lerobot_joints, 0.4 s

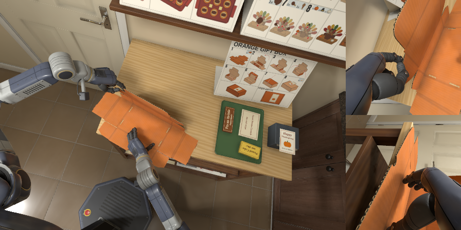R joints 59 35 -109 112 14 -40 -38, 445 6 926, 75 2 -66, 1 100 4, 92, tips 15 -6 124, 21 100 126, 4 100 125, -12 101 122, -28 100 104. L joints 56 88 -75 94 89 -71 0, 524 203 1104, -4 3 -100, -79 61 5, 0, tips 33 -78 95, 30 -105 123, 6 -40 64, -10 -37 59, -22 -38 54. Torso joints 633. Base. Camera 269 -149 1876, 35 9 -93, 47 -88 9
{"right_j1.pos": 58.6, "right_j2.pos": 35.5, "right_j3.pos": -109.3, "right_j4.pos": 112.4, "right_j5.pos": 14.0, "right_j6.pos": -39.9, "right_j7.pos": -37.8, "right_grip.pos": 96, "right_thumb_x.pos": 14.9, "right_thumb_y.pos": -6.5, "right_thumb_z.pos": 124.4, "right_index_x.pos": 21.2, "right_index_y.pos": 100.3, "right_index_z.pos": 125.6, "right_middle_x.pos": 4.1, "right_middle_y.pos": 100.2, "right_middle_z.pos": 125.4, "right_ring_x.pos": -12.5, "right_ring_y.pos": 100.9, "right_ring_z.pos": 121.7, "right_little_x.pos": -28.0, "right_little_y.pos": 100.5, "right_little_z.pos": 104.4, "left_j1.pos": 56.0, "left_j2.pos": 88.3, "left_j3.pos": -75.1, "left_j4.pos": 93.8, "left_j5.pos": 89.2, "left_j6.pos": -70.8, "left_j7.pos": -0.3, "left_grip.pos": 0, "left_thumb_x.pos": 33.0, "left_thumb_y.pos": -77.8, "left_thumb_z.pos": 94.7, "left_index_x.pos": 30.1, "left_index_y.pos": -105.1, "left_index_z.pos": 123.0, "left_middle_x.pos": 5.9, "left_middle_y.pos": -40.1, "left_middle_z.pos": 64.4, "left_ring_x.pos": -9.6, "left_ring_y.pos": -37.4, "left_ring_z.pos": 58.8, "left_little_x.pos": -21.9, "left_little_y.pos": -37.9, "left_little_z.pos": 54.5, "t1.pos": 632.7, "forward.pos": 0.0, "left.pos": 0.0, "turn_left.pos": 0.0}

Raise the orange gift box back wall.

{"right_j1.pos": 57.9, "right_j2.pos": 35.5, "right_j3.pos": -109.3, "right_j4.pos": 111.2, "right_j5.pos": 14.4, "right_j6.pos": -40.2, "right_j7.pos": -37.9, "right_grip.pos": 80, "right_thumb_x.pos": 24.3, "right_thumb_y.pos": -0.7, "right_thumb_z.pos": 125.2, "right_index_x.pos": 26.4, "right_index_y.pos": 94.7, "right_index_z.pos": 127.0, "right_middle_x.pos": 4.2, "right_middle_y.pos": 99.8, "right_middle_z.pos": 125.4, "right_ring_x.pos": -12.4, "right_ring_y.pos": 100.6, "right_ring_z.pos": 121.7, "right_little_x.pos": -28.0, "right_little_y.pos": 100.6, "right_little_z.pos": 104.7, "left_j1.pos": 63.1, "left_j2.pos": 79.5, "left_j3.pos": -73.9, "left_j4.pos": 97.4, "left_j5.pos": 96.2, "left_j6.pos": -72.3, "left_j7.pos": -23.4, "left_grip.pos": 0, "left_thumb_x.pos": 32.9, "left_thumb_y.pos": -78.5, "left_thumb_z.pos": 94.8, "left_index_x.pos": 29.1, "left_index_y.pos": -107.0, "left_index_z.pos": 122.6, "left_middle_x.pos": 5.6, "left_middle_y.pos": -39.7, "left_middle_z.pos": 65.0, "left_ring_x.pos": -9.6, "left_ring_y.pos": -37.6, "left_ring_z.pos": 58.8, "left_little_x.pos": -21.8, "left_little_y.pos": -38.0, "left_little_z.pos": 54.5, "t1.pos": 633.2, "forward.pos": 0.1, "left.pos": 0.1, "turn_left.pos": 0.0}
